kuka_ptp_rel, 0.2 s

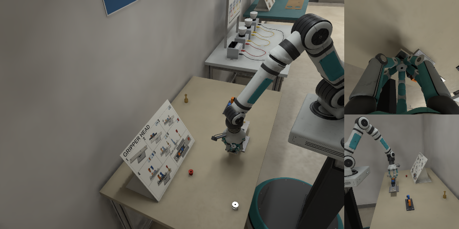R joints -44 28 120 -13 39 152, 387 272 88, 2 -18 -98, -13 -98 18, 21, tips 0 -18 145, 18 -5 146, 11 15 147, -10 15 147, -17 -5 146. Torso joints 758. Base. Camera 113 1067 1004, 49 -59 -64, -82 -57 -9

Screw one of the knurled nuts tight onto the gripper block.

PTP_REL {A1 -0.05, A2 -0.12, A3 -0.20, A4 0.10, A5 0.70, A6 11.95}
GRIP(6.9)
SET_thumb({thumb_x 0.0, thumb_y -7.1, thumb_z 3.5})
SET_index({index_x 8.3, index_y -1.1, index_z 3.3})
SET_middle({middle_x 4.8, middle_y 7.4, middle_z 4.8})
SET_ring({ring_x -4.2, ring_y 12.1, ring_z 7.6})
SET_little({little_x -12.1, little_y -4.2, little_z 7.6})
